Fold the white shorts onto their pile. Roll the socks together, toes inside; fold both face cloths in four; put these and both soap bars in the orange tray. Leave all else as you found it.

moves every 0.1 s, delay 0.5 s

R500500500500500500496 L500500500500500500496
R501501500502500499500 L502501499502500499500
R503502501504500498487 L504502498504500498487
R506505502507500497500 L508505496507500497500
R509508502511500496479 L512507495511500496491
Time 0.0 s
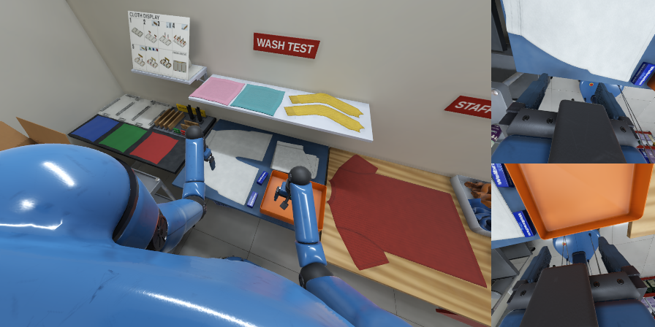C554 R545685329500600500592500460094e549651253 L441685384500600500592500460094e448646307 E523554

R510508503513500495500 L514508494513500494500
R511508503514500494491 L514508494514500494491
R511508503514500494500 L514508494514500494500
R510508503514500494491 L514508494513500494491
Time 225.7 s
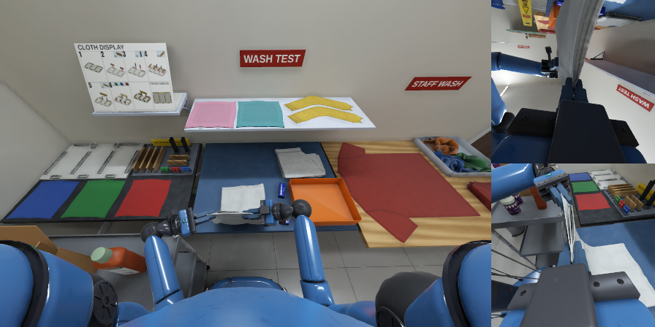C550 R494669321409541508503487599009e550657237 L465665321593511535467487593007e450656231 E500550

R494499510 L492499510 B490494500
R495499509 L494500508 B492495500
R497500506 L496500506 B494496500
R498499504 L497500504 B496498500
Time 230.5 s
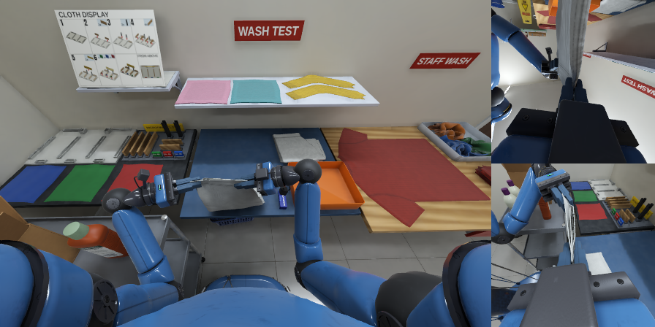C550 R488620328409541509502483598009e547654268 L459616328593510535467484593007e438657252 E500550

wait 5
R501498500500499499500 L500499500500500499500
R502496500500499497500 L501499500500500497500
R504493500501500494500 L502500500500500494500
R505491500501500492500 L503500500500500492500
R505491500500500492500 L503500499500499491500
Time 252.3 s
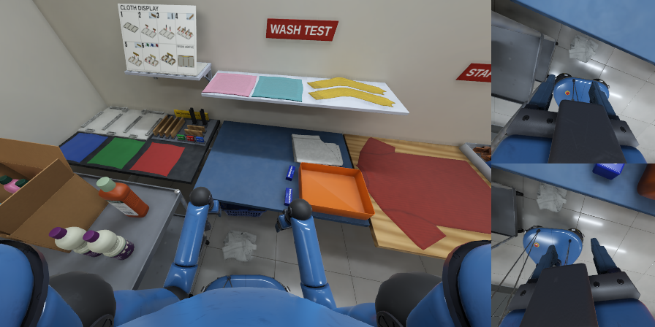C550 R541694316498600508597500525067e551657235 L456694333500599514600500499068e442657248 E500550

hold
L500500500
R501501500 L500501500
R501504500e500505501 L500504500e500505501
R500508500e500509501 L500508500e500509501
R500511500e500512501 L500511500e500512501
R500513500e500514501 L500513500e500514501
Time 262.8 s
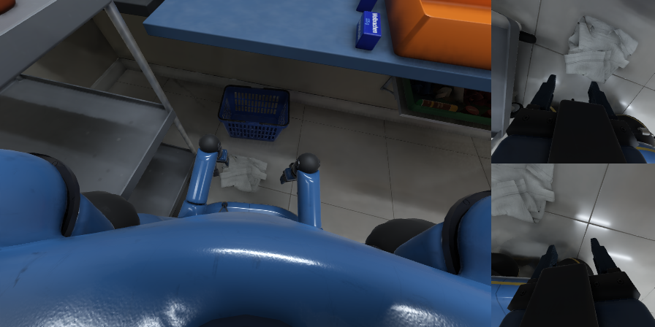C565 R549689316498600509599500516067e551653234 L465689339501599514600500490065e444653257 E505565

L499501500
L499508501499499500500
L498515502498498501500
L498523504497496501500
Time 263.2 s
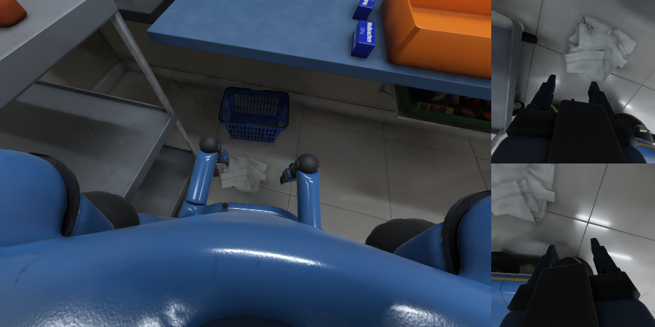C565 R549689316498600509599500516067e551652234 L465689339501599514600500490065e444653257 E505565

L497530504497495501500
L497534504497495501500
L497536505497494501500
L497538504497494501500
L498538503497494501497
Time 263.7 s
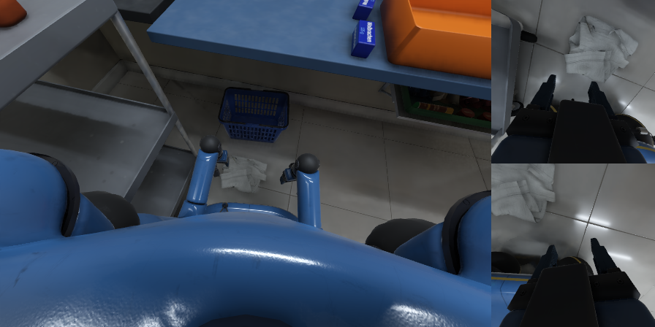C565 R549689316498600509599500516067e551653234 L464693340501599513600500492065e444653257 E505565

L498537502497494501500
L498537501497494501500
L499537501497494501500
L499537500497495501500
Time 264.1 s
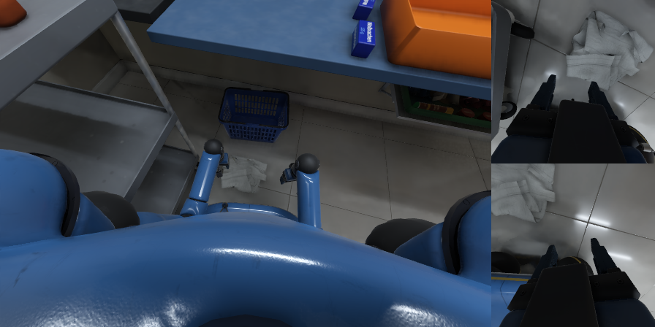C565 R549689316498600509599500516067e551653234 L463708342498600507600502500065e445653260 E505565

L499535500
L500531500
L500525500
L500518500
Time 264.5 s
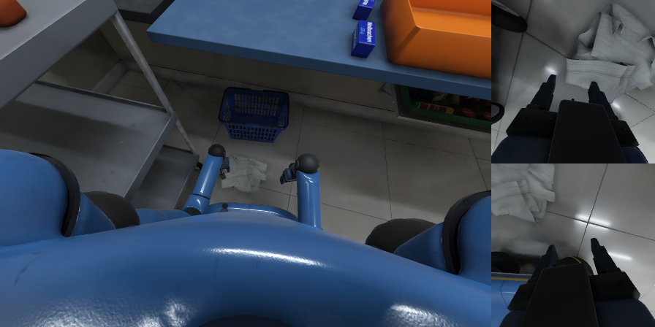C565 R549689316498600509599500516067e551652234 L462725343496600502599504510065e446652265 E505565

L500509499
hold
hold
L500502501
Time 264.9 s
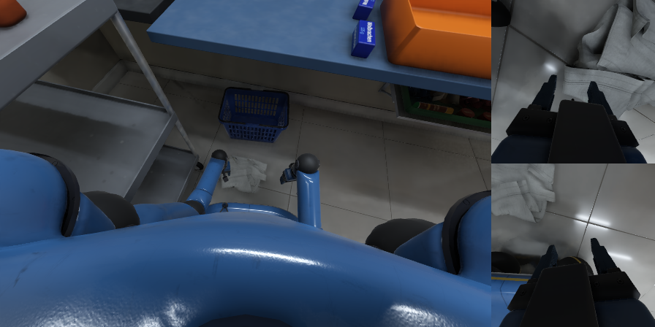C565 R549689316498600509599500516067e551652234 L462741343495600499599505514062e448651272 E505565

L500505501
L500505501
L500505501
L501505501
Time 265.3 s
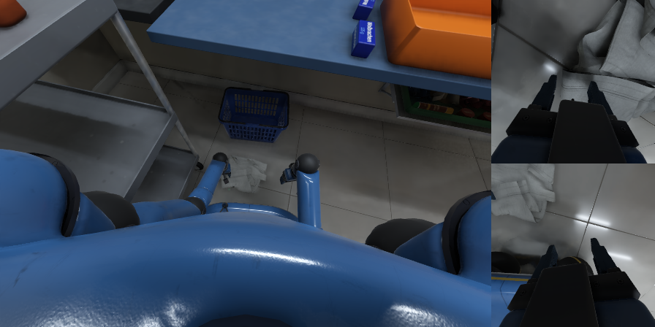C565 R549689316498600509599500516067e551653234 L462746343495600499599505514062e448650275 E505565

L500505500500499501500
L500503500
hold
hold
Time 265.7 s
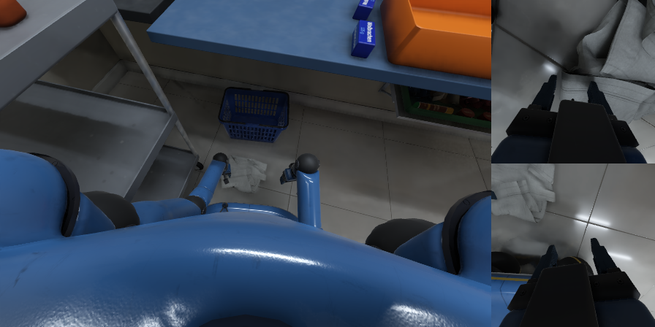C565 R549689316498600509599500516067e551652234 L462748343495600499599505514062e449650276 E505565

hold
L500501500
hold
hold
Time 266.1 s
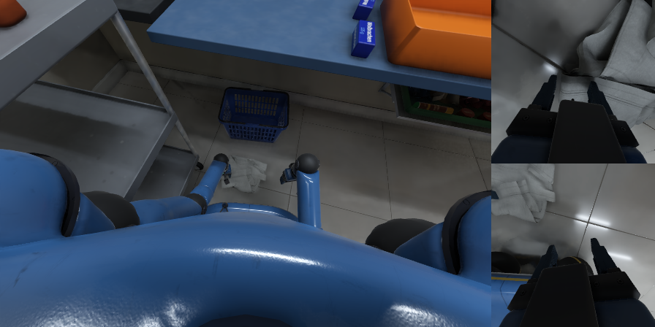C565 R549689316498600509599500516067e551652234 L462750343494600499599506515062e449649278 E505565

L500501500
hold
hold
L500501500
hold
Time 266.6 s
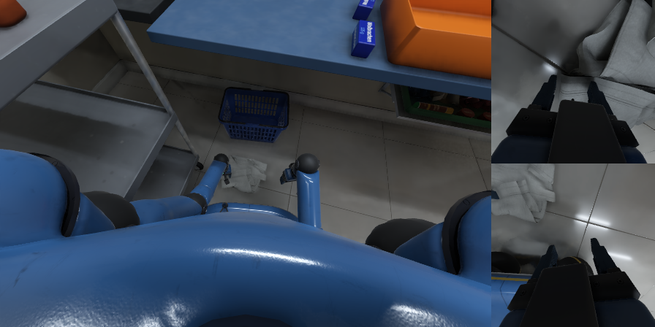C565 R549689316498600509599500516067e551652234 L462750343494600499599506515062e449649278 E505565

hold
hold
L500501499
hold
L500501500
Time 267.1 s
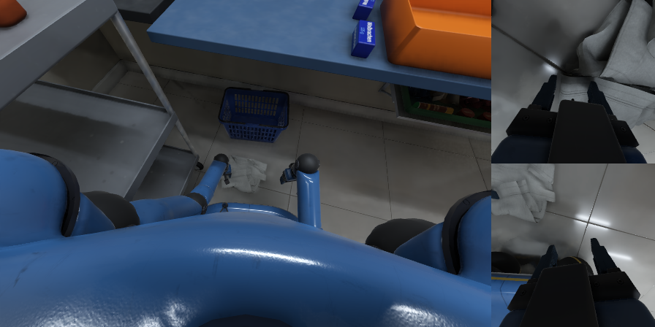C565 R549689316498600509599500516067e551653234 L462751344494600499599506515062e449649279 E505565

hold
hold
hold
hold
L500501500
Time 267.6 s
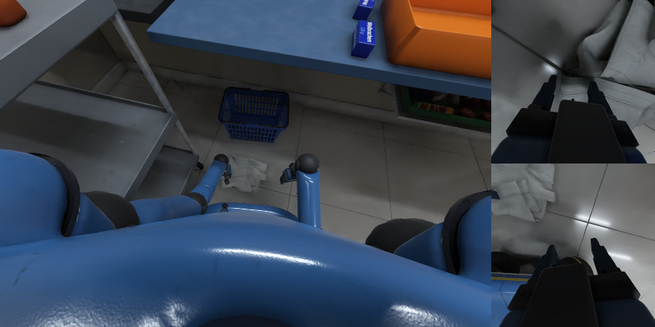C565 R549689316498600509599500516067e551653234 L462751343494600499599506515062e449649279 E505565

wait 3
L500501500
L500501500500500500490
hold
hold
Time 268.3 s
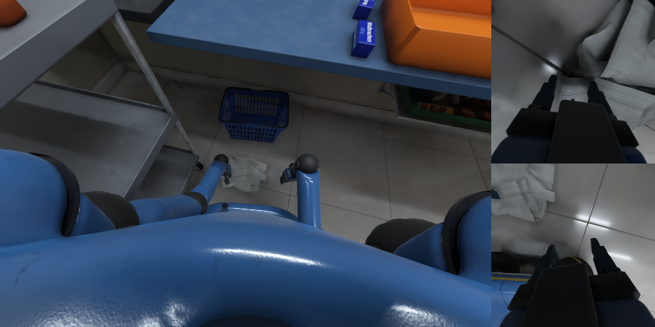C565 R549689316498600509599500516067e551653234 L462752343494600499599506515062e449649279 E505565

hold
L500500500500500500490
L502500500
L504501500500500500490
L504501501
L504500501500500500490
L504500501500500500490
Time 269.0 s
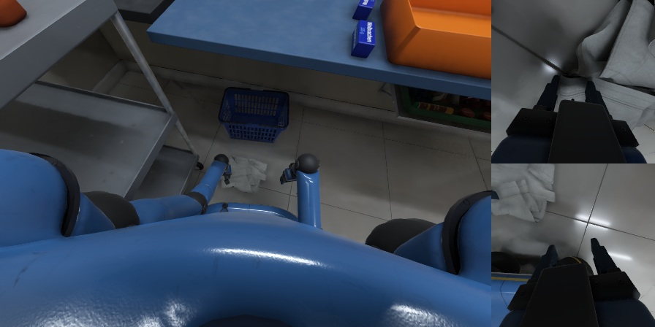C565 R549689316498600509599500516067e551652234 L462752344495600499599505515052e449649279 E505565

L504501500500500500490
L504500501500500500490
L504500501500500500493
L504501500500500500493
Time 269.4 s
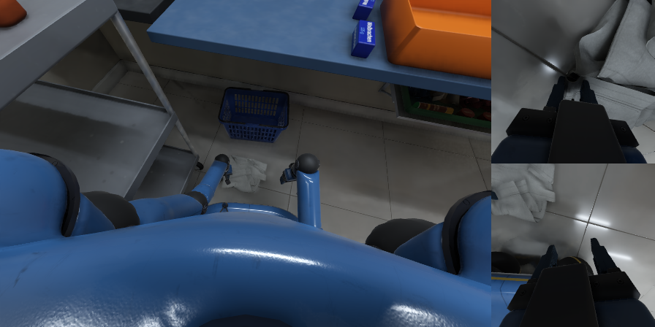C565 R549689316498600509599500516067e551653234 L463752344495600499599505515032e450649280 E505565

L504501500
L504501500
L503502500
L502501500
